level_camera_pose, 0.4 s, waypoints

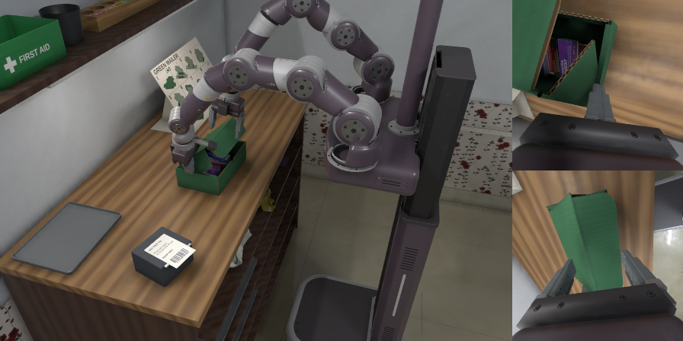R -107 723 1272, -15 99 7, 92 17 -36, 85. L -224 820 1179, -1 96 28, -36 26 -90, 0. Base. Camera 908, 0 57 82, 100 1 0
R473681568485599507592517464085 L444705545499596528464526410000 B500500500

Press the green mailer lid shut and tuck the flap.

R474691566484599506592517466094 L444707545499596527464525410000
